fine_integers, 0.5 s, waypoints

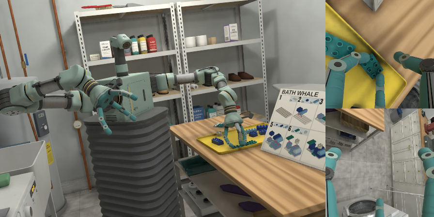R 339 -432 306, 78 1 -62, 29 -90 34, 142, tips 0 -82 147, 71 41 147, -71 41 147. L 571 92 31, 26 -39 -88, 50 -73 47, 49, tips 0 37 147, 27 -14 147, -27 -14 147. Base. Camera 943 -1197 501, -50 85 -19, 87 48 -13
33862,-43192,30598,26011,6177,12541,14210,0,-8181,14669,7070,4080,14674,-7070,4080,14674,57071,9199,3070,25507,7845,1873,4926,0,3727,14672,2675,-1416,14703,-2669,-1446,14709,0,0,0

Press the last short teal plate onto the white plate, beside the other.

33857,-43190,30600,25996,6176,12556,14210,0,-8180,14669,7068,4079,14675,-7068,4079,14675,56636,9918,5978,25498,7906,1884,3458,0,3736,14669,1377,-1214,14304,-1371,-1241,14310,-7,12,-2
